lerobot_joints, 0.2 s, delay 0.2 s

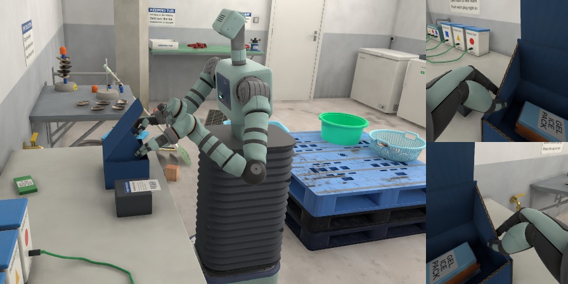R joints 50 -2 -51 101 21 -129 171, 500 86 130, 62 45 -64, 60 -80 1, 0, tips 13 35 104, 13 50 106, 5 38 53. L joints 13 41 -7 133 36 -93 132, 498 279 130, 63 -45 -64, -59 -81 -1, 0, tips 11 -32 104, 13 -50 107, 5 -38 53. Torso joints 232. Base. Camera 622 1556 668, -28 -89 -36, -96 28 6
{"right_j1.pos": 49.8, "right_j2.pos": -1.6, "right_j3.pos": -50.5, "right_j4.pos": 100.8, "right_j5.pos": 21.2, "right_j6.pos": -129.3, "right_j7.pos": 171.4, "right_grip.pos": 0, "right_thumb_x.pos": 13.2, "right_thumb_y.pos": 34.6, "right_thumb_z.pos": 103.6, "right_index_x.pos": 13.0, "right_index_y.pos": 49.8, "right_index_z.pos": 106.2, "right_middle_x.pos": 5.4, "right_middle_y.pos": 37.8, "right_middle_z.pos": 53.1, "left_j1.pos": 13.2, "left_j2.pos": 41.0, "left_j3.pos": -6.6, "left_j4.pos": 133.4, "left_j5.pos": 35.5, "left_j6.pos": -92.5, "left_j7.pos": 132.2, "left_grip.pos": 0, "left_thumb_x.pos": 11.1, "left_thumb_y.pos": -32.0, "left_thumb_z.pos": 104.3, "left_index_x.pos": 13.4, "left_index_y.pos": -49.6, "left_index_z.pos": 106.7, "left_middle_x.pos": 5.4, "left_middle_y.pos": -37.9, "left_middle_z.pos": 52.8, "t1.pos": 231.9, "forward.pos": 0.0, "left.pos": 0.0, "turn_left.pos": 0.0}

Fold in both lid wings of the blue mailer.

{"right_j1.pos": 49.2, "right_j2.pos": -1.4, "right_j3.pos": -50.3, "right_j4.pos": 101.5, "right_j5.pos": 21.0, "right_j6.pos": -127.9, "right_j7.pos": 170.5, "right_grip.pos": 0, "right_thumb_x.pos": 13.2, "right_thumb_y.pos": 33.5, "right_thumb_z.pos": 103.6, "right_index_x.pos": 13.1, "right_index_y.pos": 50.9, "right_index_z.pos": 106.2, "right_middle_x.pos": 5.3, "right_middle_y.pos": 37.3, "right_middle_z.pos": 53.3, "left_j1.pos": 13.3, "left_j2.pos": 41.3, "left_j3.pos": -6.6, "left_j4.pos": 132.8, "left_j5.pos": 36.7, "left_j6.pos": -91.9, "left_j7.pos": 131.6, "left_grip.pos": 0, "left_thumb_x.pos": 12.0, "left_thumb_y.pos": -46.0, "left_thumb_z.pos": 99.6, "left_index_x.pos": 17.6, "left_index_y.pos": -27.4, "left_index_z.pos": 97.8, "left_middle_x.pos": 5.3, "left_middle_y.pos": -37.3, "left_middle_z.pos": 53.4, "t1.pos": 232.8, "forward.pos": -0.1, "left.pos": 0.1, "turn_left.pos": 0.0}
